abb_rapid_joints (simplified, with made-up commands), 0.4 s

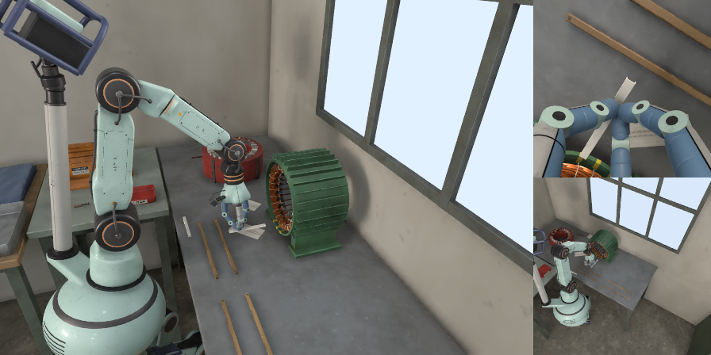R joints 31 -6 128 -6 48 -81, 251 -200 89, -9 -16 -98, 56 81 -18, 0, tips 0 -12 145, 3 2 144, -8 3 146. Torso joints 143. Base. Camera -467 -828 810, 70 51 -50, 60 -80 2
MoveAbsJ [30.8,-5.8,127.6,-5.9,48.1,-81.5], v10, fine, tool0;
g_MoveTo 0.2;
Set_thumb [0.0,-12.2,145.4];
Set_index [3.2,1.9,144.3];
Set_middle [-8.0,2.7,145.9];
Set_torso [142.7];
Set_base [0.0,0.0,0.0];

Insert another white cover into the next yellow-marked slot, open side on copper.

MoveAbsJ [25.4,1.0,118.8,-8.5,50.6,-74.5], v150, fine, tool0;
g_MoveTo 0.0;
Set_thumb [0.0,-6.1,142.4];
Set_index [-3.6,-2.1,140.2];
Set_middle [3.0,-1.3,139.9];
Set_base [-0.1,0.0,0.0];
